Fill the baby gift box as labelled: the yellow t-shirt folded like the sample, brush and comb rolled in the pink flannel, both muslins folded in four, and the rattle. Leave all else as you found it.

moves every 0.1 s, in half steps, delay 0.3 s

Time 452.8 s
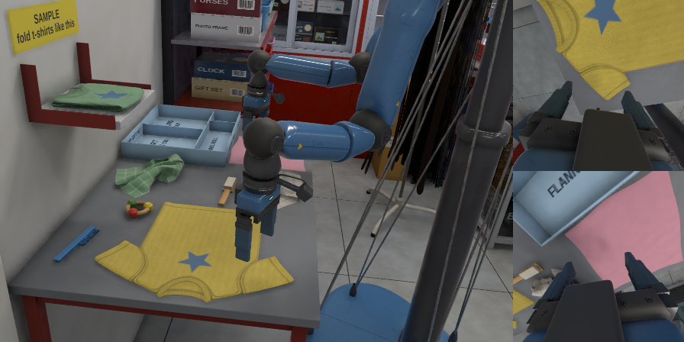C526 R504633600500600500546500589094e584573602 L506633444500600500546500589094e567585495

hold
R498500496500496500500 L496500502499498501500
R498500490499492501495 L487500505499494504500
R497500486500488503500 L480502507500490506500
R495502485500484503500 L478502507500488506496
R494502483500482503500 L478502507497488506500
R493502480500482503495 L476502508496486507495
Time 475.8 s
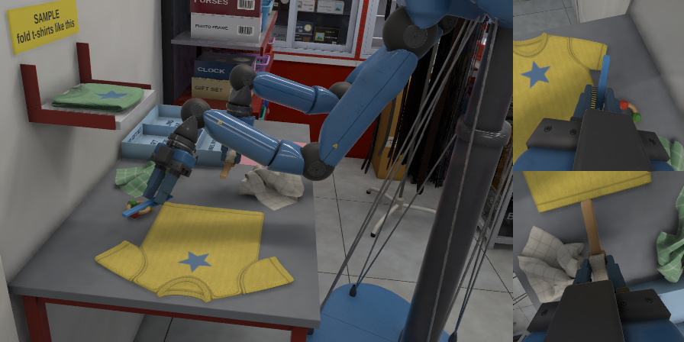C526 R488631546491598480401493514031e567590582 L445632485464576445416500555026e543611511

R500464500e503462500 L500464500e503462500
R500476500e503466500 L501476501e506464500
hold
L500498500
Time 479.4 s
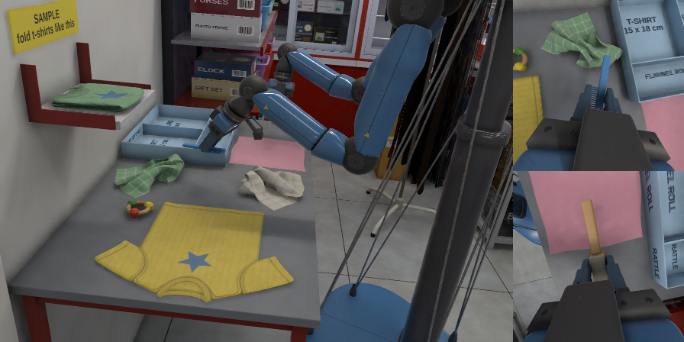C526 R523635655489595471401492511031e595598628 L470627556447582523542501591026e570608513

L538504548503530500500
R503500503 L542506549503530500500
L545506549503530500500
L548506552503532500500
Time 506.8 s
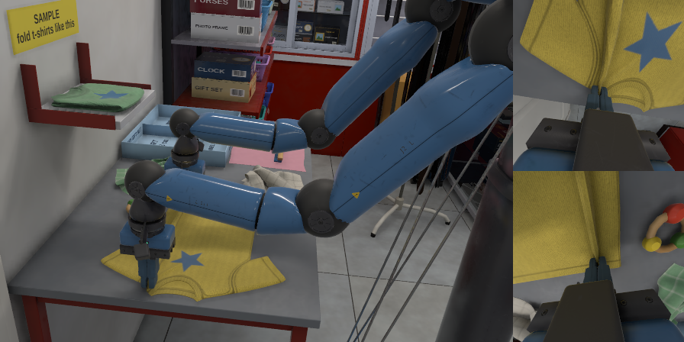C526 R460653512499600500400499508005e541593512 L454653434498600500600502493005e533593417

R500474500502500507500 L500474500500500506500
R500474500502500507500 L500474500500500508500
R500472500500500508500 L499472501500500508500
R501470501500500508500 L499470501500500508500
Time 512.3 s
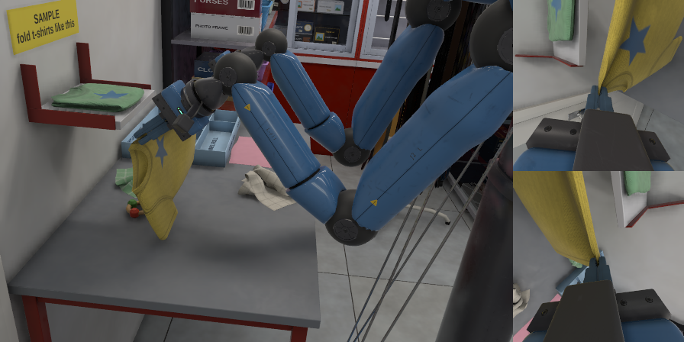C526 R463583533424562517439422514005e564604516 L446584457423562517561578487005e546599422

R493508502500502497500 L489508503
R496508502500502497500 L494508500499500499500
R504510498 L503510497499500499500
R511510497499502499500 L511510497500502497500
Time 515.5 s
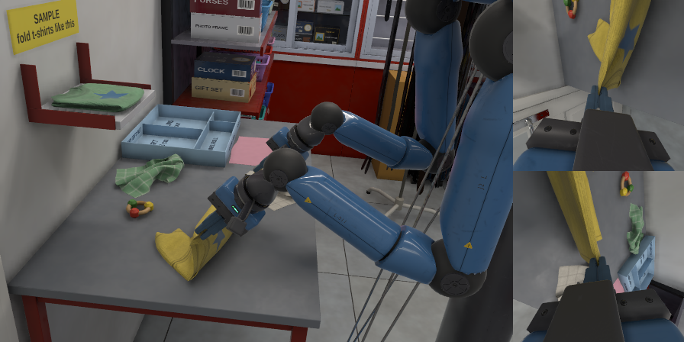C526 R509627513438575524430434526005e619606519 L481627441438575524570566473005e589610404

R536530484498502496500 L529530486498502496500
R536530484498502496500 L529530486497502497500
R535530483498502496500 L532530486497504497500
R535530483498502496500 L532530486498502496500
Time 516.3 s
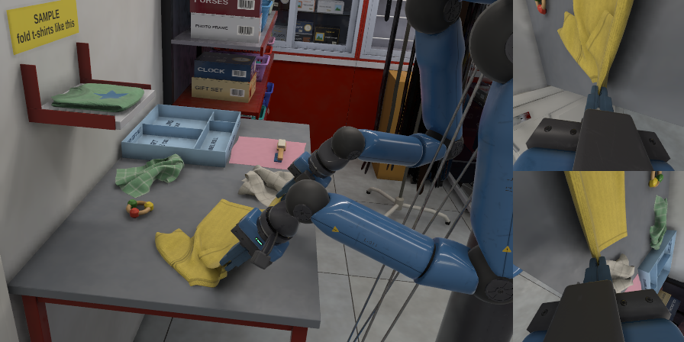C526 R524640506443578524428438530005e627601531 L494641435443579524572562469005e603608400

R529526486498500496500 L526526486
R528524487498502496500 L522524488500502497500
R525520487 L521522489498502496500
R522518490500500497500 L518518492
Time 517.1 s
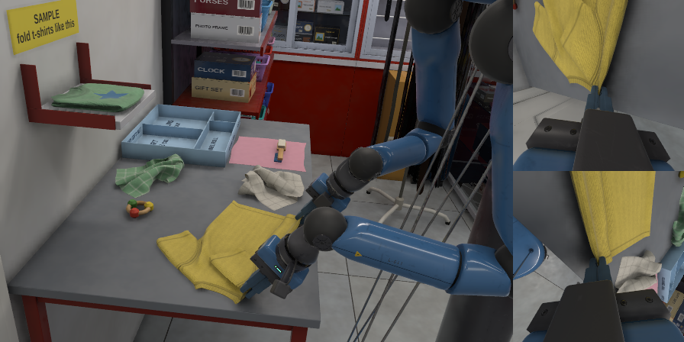C526 R536650501447581524426442533005e625599541 L504651430447582524574558467005e613605399

hold
R500500500
R500500500500500500504 L500500500500500500504
L500498500
R500498500500500500511 L500498500500500500511
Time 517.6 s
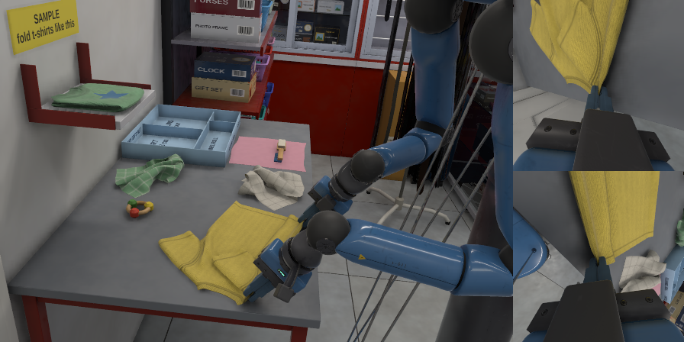C526 R537652500448582523425443534005e624599543 L505652430447582524575558467005e614605398

R500496500 L500498500
R500496500500500500519 L500496500500500500511
hold
R500498500 L500498500
L500498500
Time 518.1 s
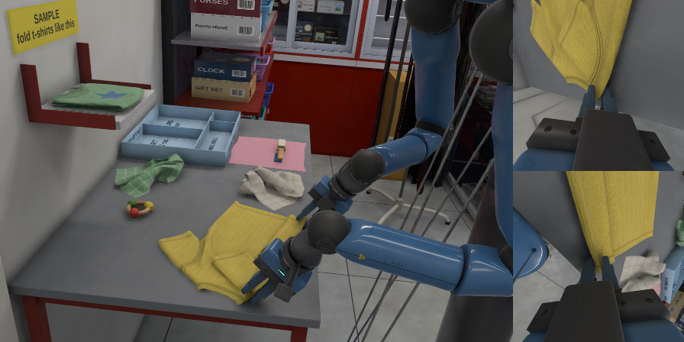C526 R537651500448582524425443534024e624599543 L505651430447582524575558467024e614605398

R501498499
R504496498 L504496498
R507492498500500500503 L508492497500500500503
R511486497 L511486494
R514482494 L514484494
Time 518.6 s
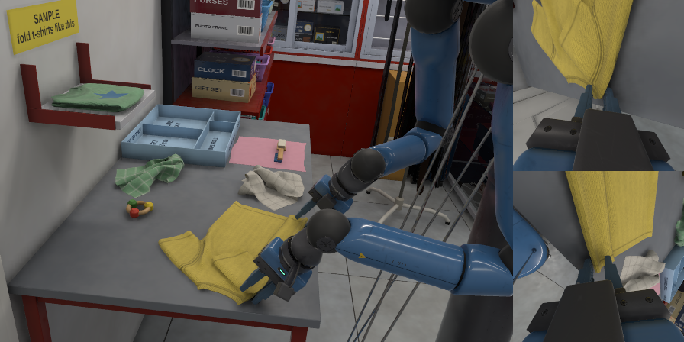C526 R537651500448582523425443534024e624599543 L505651429447582524575558467024e614605398

R515482492 L517482494
R515482492500500500504 L517480494500500500505
R513482495 L511482494
R508484497 L507484495
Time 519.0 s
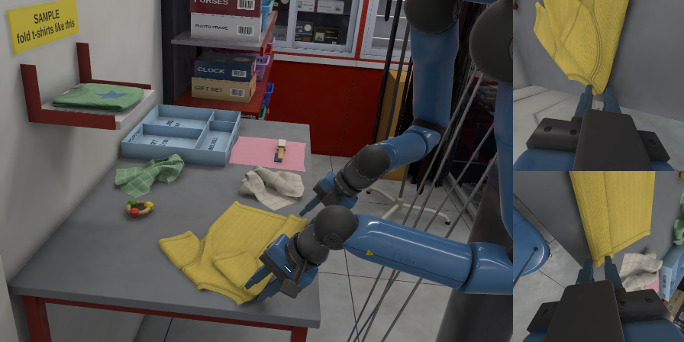C526 R540647499448582523425443533027e623598545 L508648428447582524575558467026e617604398

R501488499 L500486500499500499500
R492490503500500497503 L492490506498500496500
R483490506497500494500 L484492512498500493500
R478490510497500492500 L475490518497500492504
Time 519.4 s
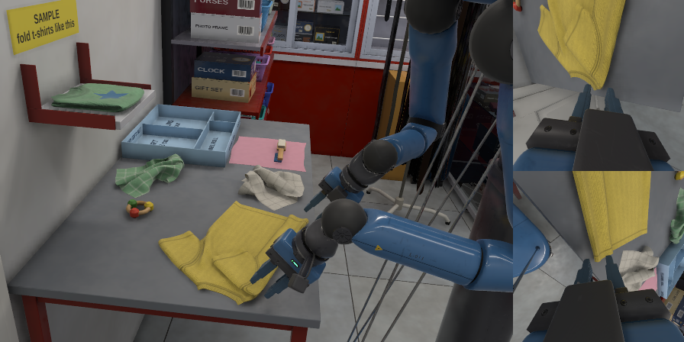C526 R542644498448582523425443533028e621598548 L510644427447582524575558467029e620603398

R474492514497500489500 L468490520495502490500
R470492516495502487503 L463492523494500489506
R464492516495502487500 L460494529494500486500
R461492519494500486500 L459494530494500486500
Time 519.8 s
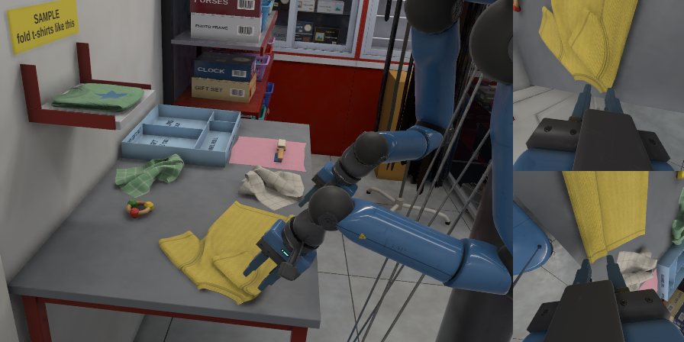C526 R538642500453586521422448535031e625600539 L505642431453585522578552465029e609606399

R461494519494500486500 L457494529494500486500
R461494519494500486503 L455492529495500485500
R463494517494500486500 L457494529495500485500
R464494519495500487500 L460494529494500486504
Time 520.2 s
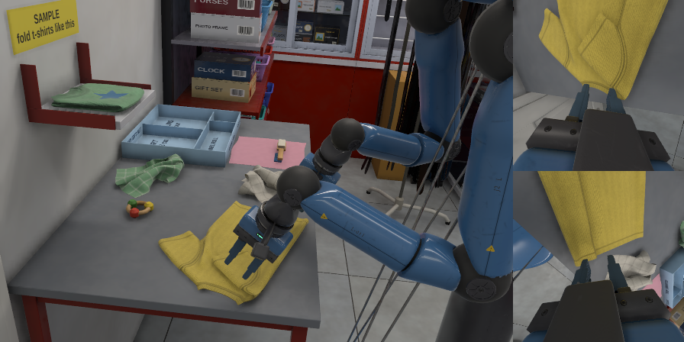C526 R530640504461590518418457537034e625603528 L497641436461590517582543463035e596609401

R468494517494500489500 L464494524494500489500
R471494514495500490503 L469494523495500490506
R476496511497500492500 L475496518497500492500
R485496508497500494500 L482496511498500493500
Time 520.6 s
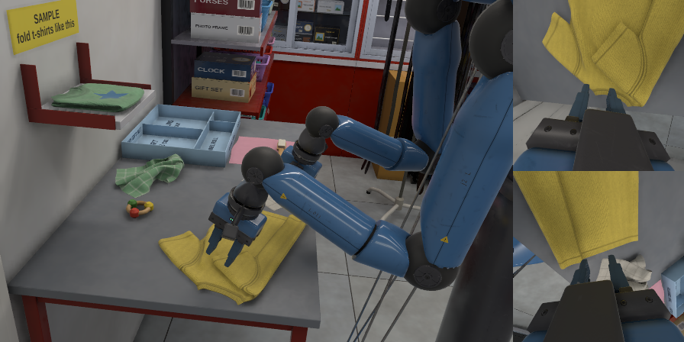C526 R521639508472595513413469539037e612608516 L487639443472595513587531461039e574609409

R493498505 L492496506
L499498501
hold
hold
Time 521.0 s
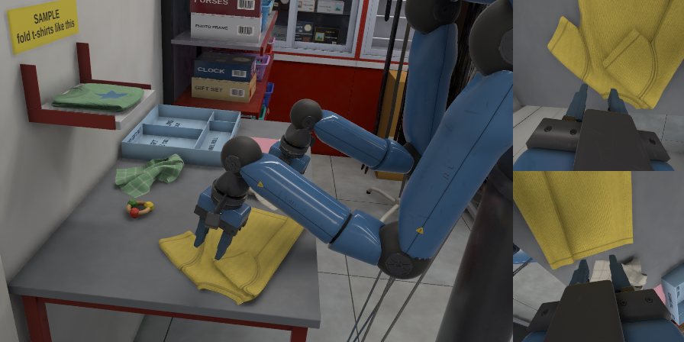C526 R518638510476597510412474540040e607609514 L483639446476597511588526461041e567608412

R490502502500500497500 L489502509499500499500
R482506505500500494497 L478506518498500496497
R476508508498500493500 L470508524497500494500
R471510508495500493500 L466510529497500494500
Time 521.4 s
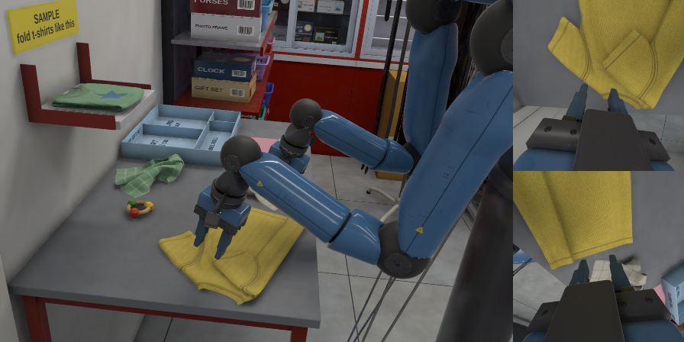C526 R518638510476597510412474540040e606609514 L483639446476597511588526461041e567608412

R469510510497500492500 L462510533498500493500
R468510511497500492500 L461508534497500492500
R467510510495500490500 L459508536497500492500
R464510510495500490497 L458510537497500492500
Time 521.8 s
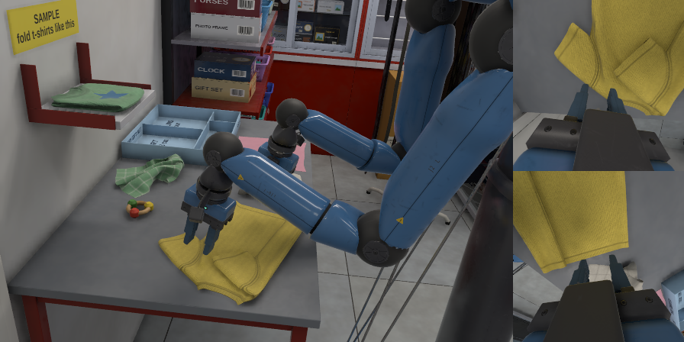C526 R512640512482598508411480540037e599610513 L476641452481598509589521460038e559605416

R464512510497500492500 L455512538497500492497
R465512512497498492500 L456512536495498493500
R468512511497498492500 L462512533497498494500
R472510510497500492497 L465510530497500494500
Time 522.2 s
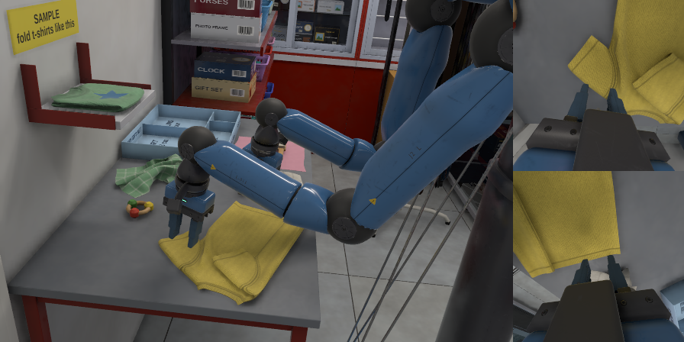C526 R504643514489599505409488540034e588609512 L466643461488599506590513460038e546599423

R476510508495500493500 L470510527498500493496
R479510505495500493500 L474510522498500493500
R485512505498500493500 L481510515498500496500
R492510503498500496500 L489510509499500499500
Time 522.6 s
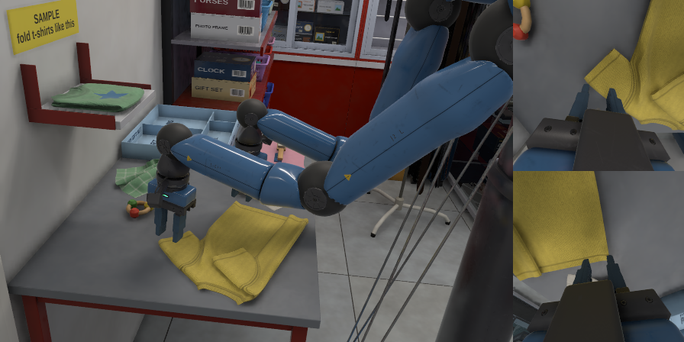C526 R496646517496600502408496540031e576608513 L457646468494600503591506460033e532588431

R497510500498500496500 L497510503499500499500
R500510500 L499508501500500497500
R500512500499500499500 L500510500
R500514500497500497500 L500512500499500499500
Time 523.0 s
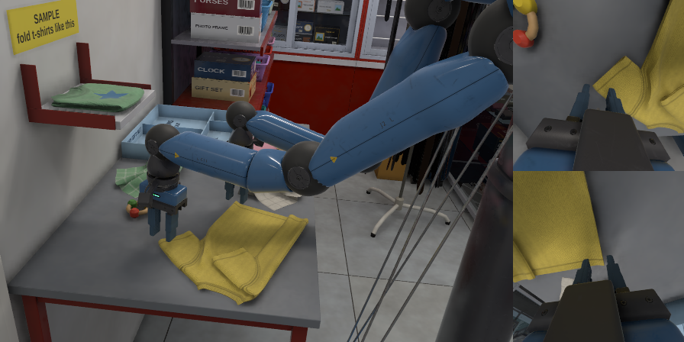C526 R494649518501600500408501540031e572607513 L454649471497600501592503460033e527582434

R500512500498500496500 L500512500499500499500
R500512500 L500512500
R500510500499500499500 L501512499
R501508499499500499500 L501508499499500499500
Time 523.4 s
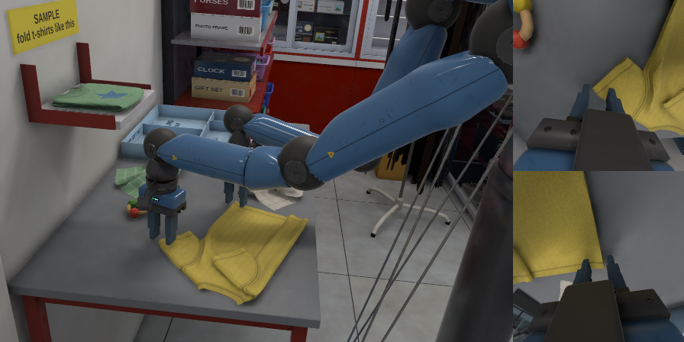C526 R494651518503600499408503540031e571607514 L454651471499600500592501460033e525581435

R501506499 L501506499
R500506500 L500504500
L500504500
hold
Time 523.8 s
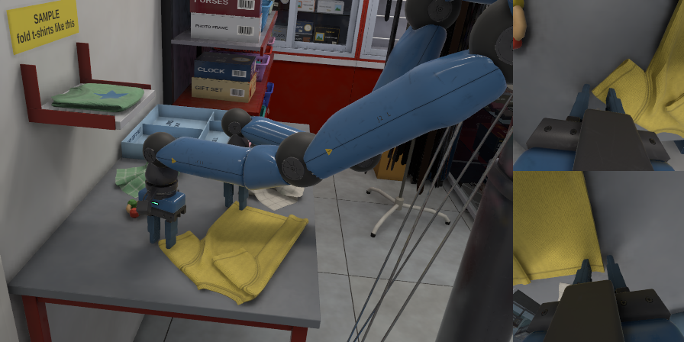C526 R494654517504600498408505540031e570607514 L454654471500600500592500460033e524579436

hold
R500502500500500497496 L500502500501500499495
hold
R500502500500500500500 L500504500
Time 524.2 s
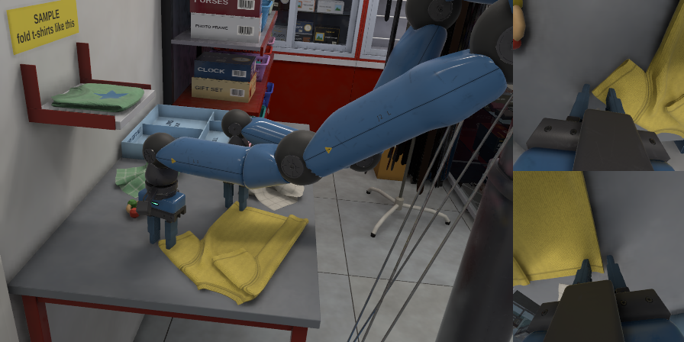C526 R494654518504600498408505540031e570606514 L454654471500600500592500460033e524579436

hold
hold
hold
R500502500500500500496 L500504500500500500496
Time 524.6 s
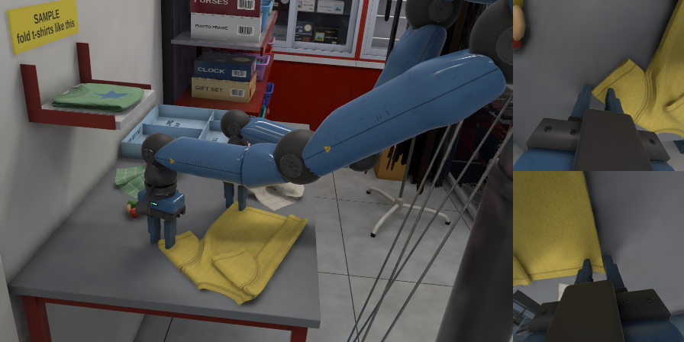C526 R494654517505600498408506540027e570606514 L454654471501600500592500460028e523578436

R503502500 L503504500
R503502500500500500497 L504504498500500500496
R504502498 L504504498
R504502498500500500496 L504504498500500500496
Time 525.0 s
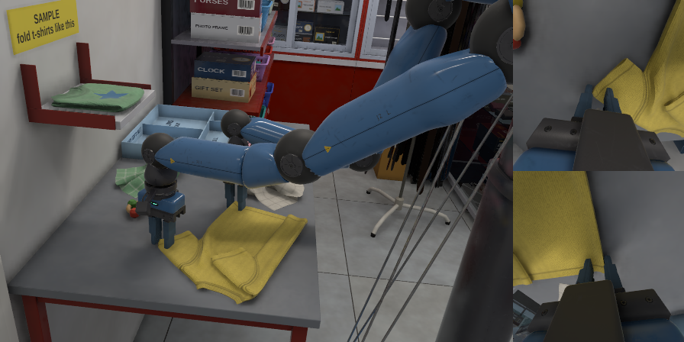C526 R494654517505600498408505540023e570606514 L454654471501600500592500460024e523578436

R504502498 L506504497
R504502498500500500496 L506504497500500500496
R504502498 L507504498
R504502498500500500494 L507504498500500500494
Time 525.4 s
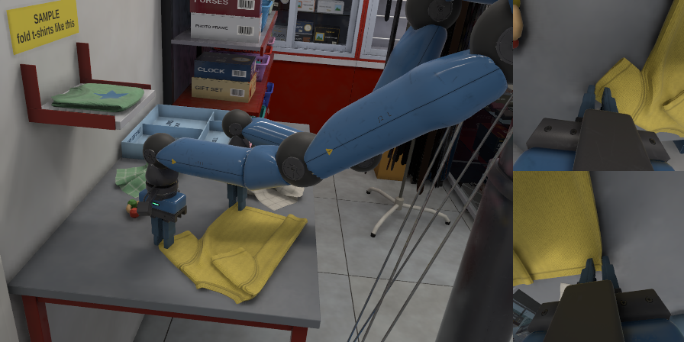C526 R495654517505600498409505540016e571607514 L455654470500600500592500460016e525580435

R504502498500500500494 L506504497500500500494
R504502498 L504504498
R504502498 L506504497
hold
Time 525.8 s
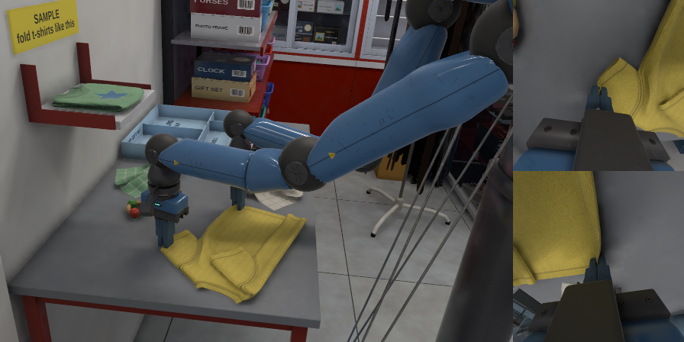C526 R496654517505600498408505540005e572607514 L456654470500600500592500460004e526582434

R501502499 L504504498
hold
hold
hold
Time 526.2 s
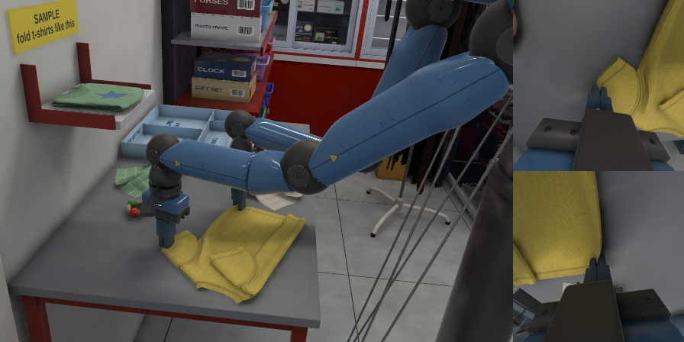C526 R496654517505600498408505540005e572607513 L456654470500600500592500460004e527582434

R501500499502500504500 L506500497500500503500
R504498498502500507500 L510494495502500504500
R504496498503500508495 L513488495503500506500
R504492498505500510500 L514486494503500508500
R504490498505500513500 L514484494503500508500
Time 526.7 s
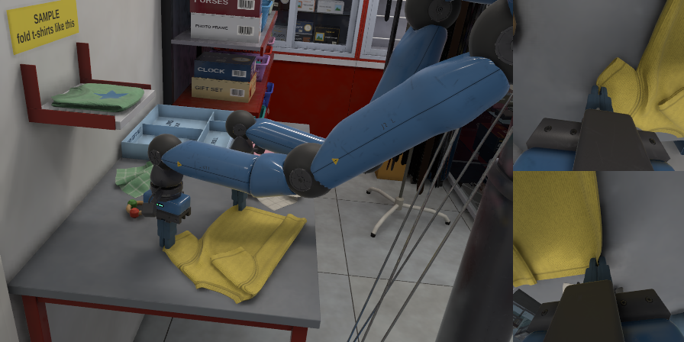C526 R496654516503600499408503540005e573607513 L457654469499600500592501460004e528584434

R504492498505500513500 L515482495503500508500
R504492498505500513500 L517482494503500508500
R504492498506500511500 L518482492505500510500
R504492498505500513500 L518482492505500510500
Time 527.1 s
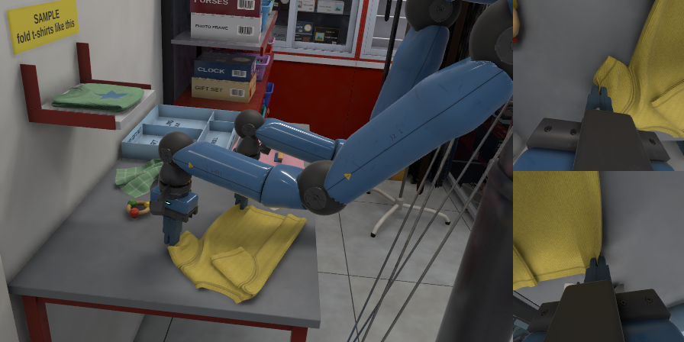C526 R498652516495600502408495540003e578608513 L460650468493600503591508460004e535590430

R506492497505500513500 L518484492505500510500
R506492497505500513500 L518482492505500510500
R507492498506500511500 L518482492503500508500
R507492498506500511500 L519482491505500510500
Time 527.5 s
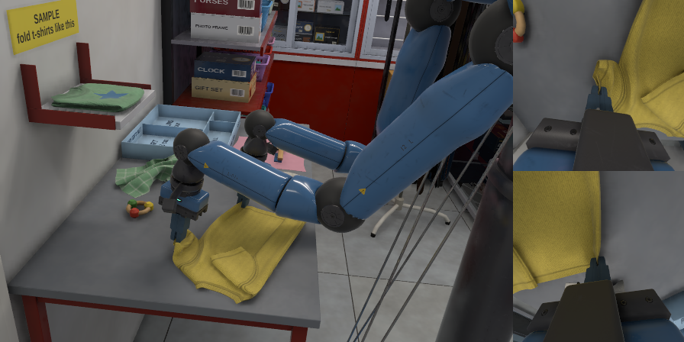C526 R498651516486599506409485540003e584609512 L464646467485599507590516460004e542596427

R508494497503500511500 L521482492503500511500
R510492495503500511500 L522482490503500511500
R510492495506500511500 L524480489506500511500
R510494495506500511500 L525482490506500511500
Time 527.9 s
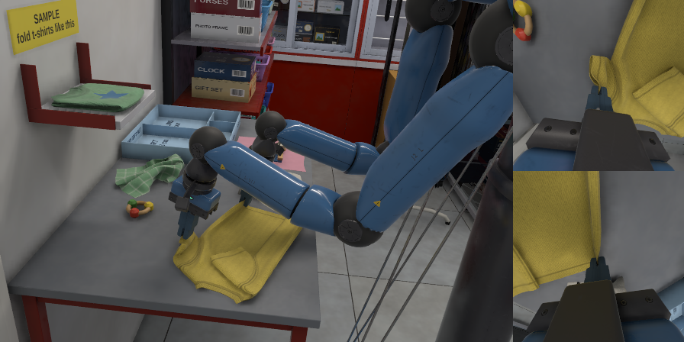C526 R500649515476597510411474539003e592610512 L469642464477597510589525461004e552602422

R508492497505500513500 L524484492505500513500
R508494497503500511500 L522486490503500511500
R508494497503500511500 L524488489505500510500
R510496495505500510500 L525490490505500510500
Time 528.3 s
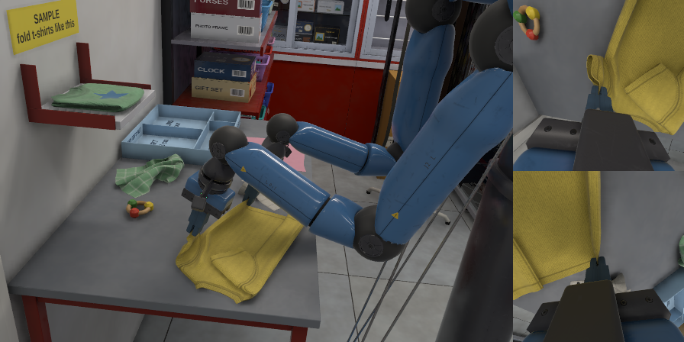C526 R502647514469594514414466537003e597610513 L473638462469594514586534462004e558605419

R510496495506500511500 L525494490505500510500
R508498497505500513500 L524498489505500510500
R508500497503500511500 L522500490503500511500
R508500497505500510500 L522504490503500511500
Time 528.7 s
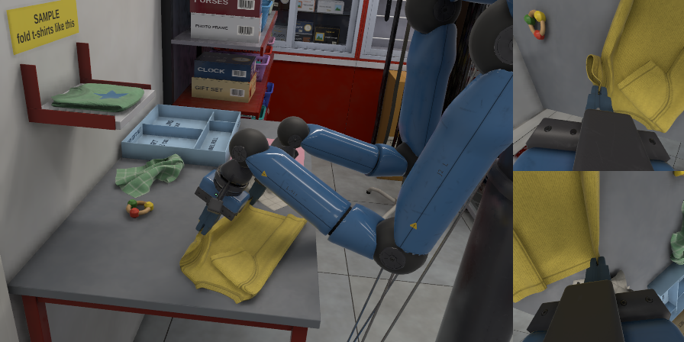C526 R504646513461590518417457536003e605609514 L479636460461590517583543464004e569608413

R508502497505500510500 L524506489505500510500
R508502497505498510500 L524508489505500510500
R508502497505498510500 L522508490505500510500
R508504497503500511500 L522510490505500510500
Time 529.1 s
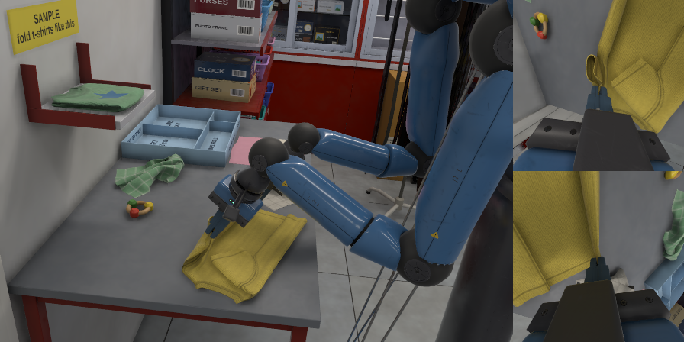C526 R506646513454587520421450535003e609608515 L484636458454587520579550465004e576609410

R508504497502500510500 L525512490505500510500
R507504495503500508500 L524512492503500508500
R508504497503500508500 L521512492503500508500
R507504498503500508500 L519510491503500508495
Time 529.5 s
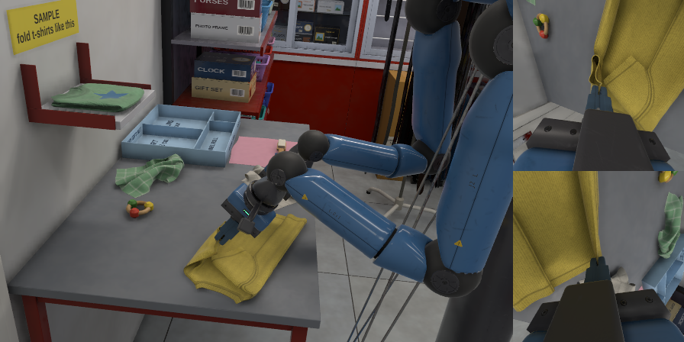C526 R508647512447582523425443532003e616607518 L490638455447582523575558467003e588610403

R506504497505500507500 L519510491502500507500
R506504497503500506500 L519510491503500506500
R504504498503500506500 L518512492503500506500
R504504498503500506500 L518512492503500506500
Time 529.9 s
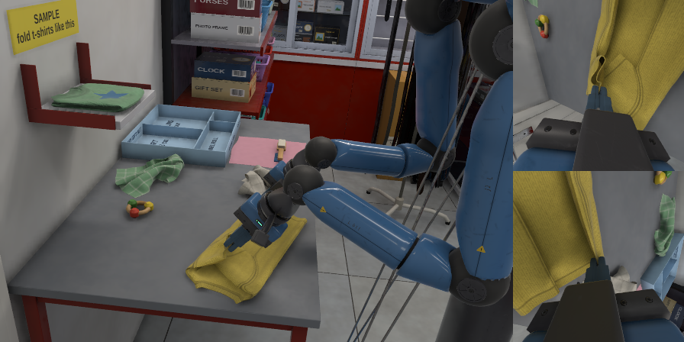C526 R509648511443578525428438531003e619606520 L494641454443578525572562469003e594609399

R506504497502500507500 L521514492503500506500
R507504498 L520514493503500506500
R504502498502500504500 L518514492502500504500
R504504498503500506500 L517512494502500504500
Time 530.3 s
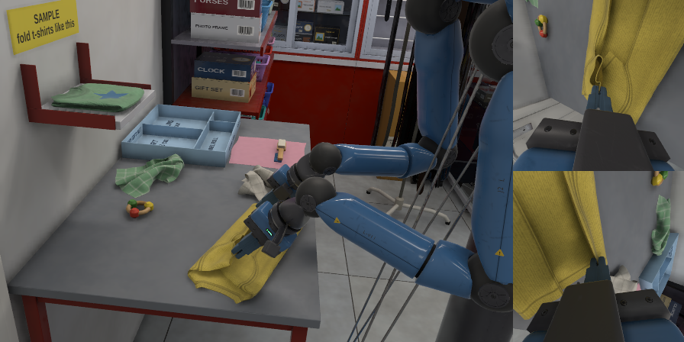C526 R510649511439575527431434530003e621605522 L499644451440575527569566470002e602607394

R504504498 L514512494502500504500
R504504498502500504500 L514512494502500504500
R504504498 L514512494502500504500
R504502498500500503500 L511510494
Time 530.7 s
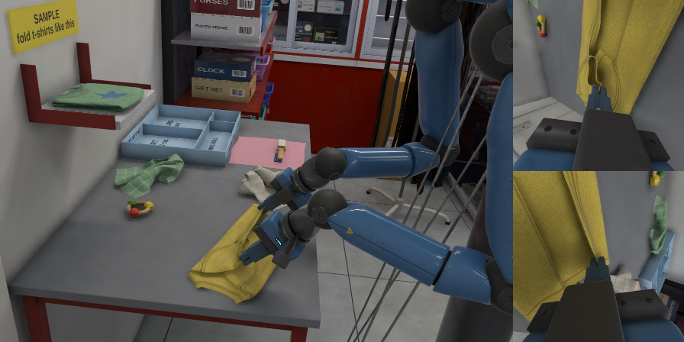C526 R511650510437573528433431529003e622604523 L502646450437573528567568471002e606606392

R501500499500500503500 L508506497500500503500
R500500500
hold
hold
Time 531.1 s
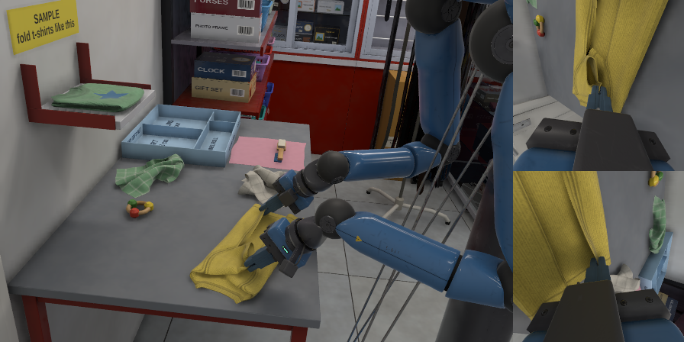C526 R512651510435571528435430529003e623604525 L504649449436571528565570472002e609605389

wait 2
R501500499 L501500499
R503500500 L504502498
R503500500 L506502497
R501498499500500500511 L506502497500500500512
R501498499
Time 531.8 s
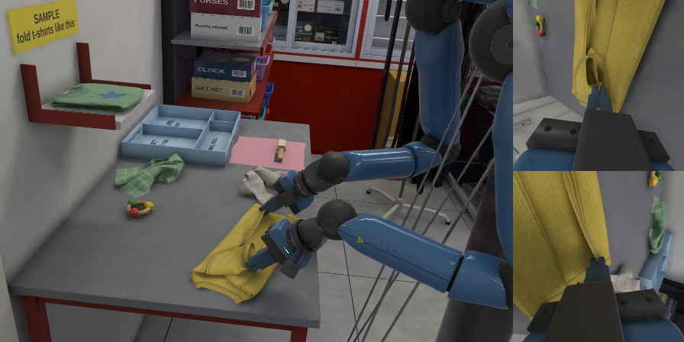C526 R512651510435571528435429528003e623604525 L505649449435571528565571472002e610605389

hold
L500498500
hold
hold
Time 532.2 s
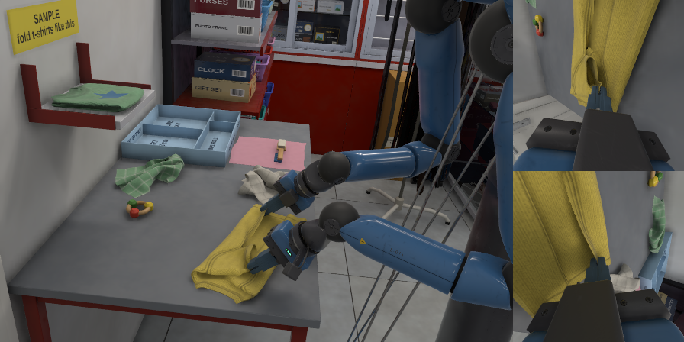C526 R512651510435571528435429528003e624604525 L506650448435571528565571472002e611604388

R500500500500500500506 L500500500500500500506
R500498500 L500498500
hold
R501498501 L500498500
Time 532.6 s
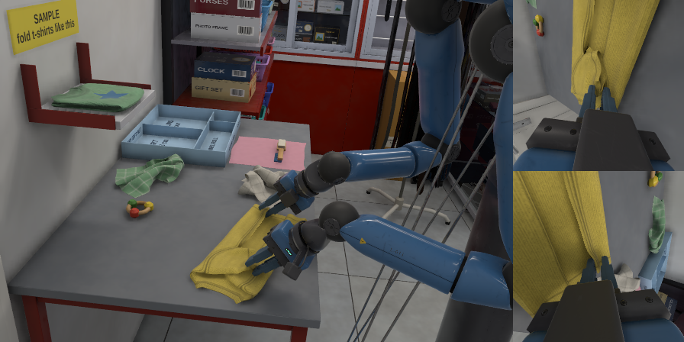C526 R512651510435571528435429528014e624604525 L506649448435571528565571472014e611604388

L500496500
R500498500
R501498499
R503496497 L504496498
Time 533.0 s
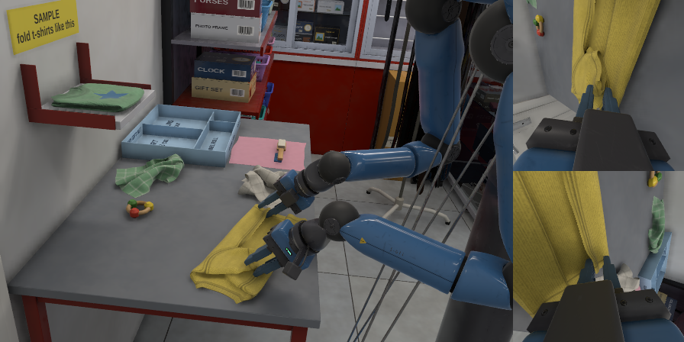C526 R513650510435571528435429528020e624604525 L506649448435571528565571472020e611604388

R507492498500500500503 L508494497
R511488497 L515490495
R515486492 L520486493500500500503
R518484492 L522484490
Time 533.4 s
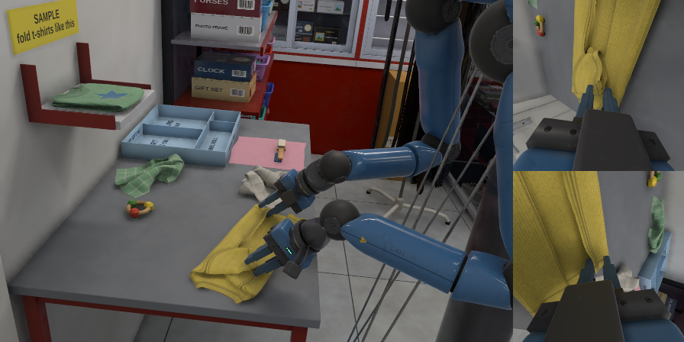C526 R513650509435571528435429528020e624604526 L506648448435571528565571472020e611604388

R517482494500500500504 L519482491
R511482494 L515484492
R506484497 L508484497
R499486499501498499500 L501486501501498499500
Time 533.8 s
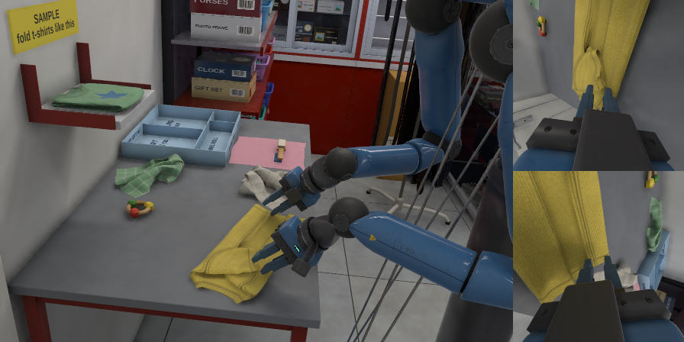C526 R517646508435571528435429528024e625602529 L511645446435571528565571472020e615602384

R492486500500494497500 L495488506500496497503
R480486501498490493500 L485488511500492494500
R470488503500488492504 L478488518501488493500
R463488505498484490500 L471490523501484490500
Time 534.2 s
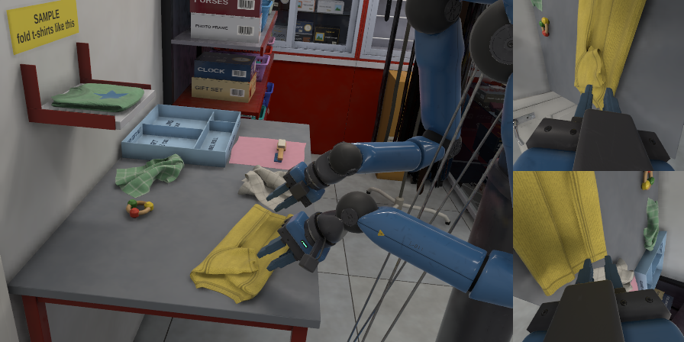C526 R518643507435571528435430528024e625602530 L512642446435571528565570472023e616601383

R458488505497480489505 L467490527501482487503
R451486507497476486500 L463488529501480484500
R446486505497474486500 L462488533501478484500
R445488507496474483500 L461488534501476484500
